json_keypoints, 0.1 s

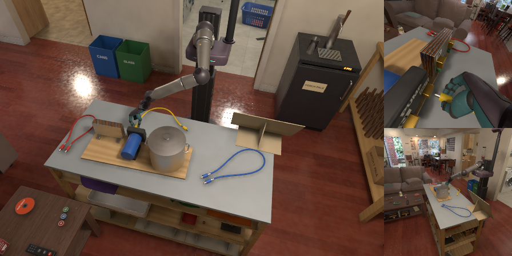R 558 -320 62, 36 14 -92, 2 -99 -14, 15, tips 15 31 124, 23 61 125, 6 62 125, -10 43 56, -22 42 51. Base. Camera 1575 272 1325, -65 -14 -75, -25 97 4
{"arm": {"points": [515.2, -336.4, 172.5, 557.6, -302.4, 64.1, 558.2, -336.9, 59.1], "thumb": [14.6, 31.4, 124.0], "index": [23.2, 60.8, 125.0], "middle": [6.2, 61.8, 125.1], "ring": [-10.0, 43.0, 55.8], "little": [-21.8, 42.0, 50.8]}, "base": [0.0, 0.0, 0.000]}

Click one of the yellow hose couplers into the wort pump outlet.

{"arm": {"points": [524.4, -336.3, 172.9, 566.8, -309.7, 63.4, 567.2, -329.7, 60.5], "thumb": [15.7, 51.8, 116.9], "index": [21.6, 49.8, 121.0], "middle": [6.1, 52.5, 120.9], "ring": [-9.9, 42.6, 55.8], "little": [-21.2, 41.2, 51.5]}, "base": [0.0, 0.2, 0.000]}
